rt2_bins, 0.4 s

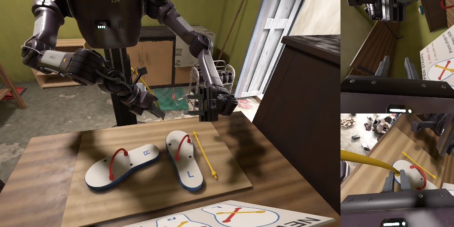R 558 125 130, -1 69 -73, 78 46 42, 13. L 653 188 226, 28 -90 34, 60 -11 -79, 36. Camera 1031 9 511, -75 25 -61, 29 96 3

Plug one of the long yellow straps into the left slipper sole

0 135 129 124 119 167 86 255 129 122 126 121 111 132 172
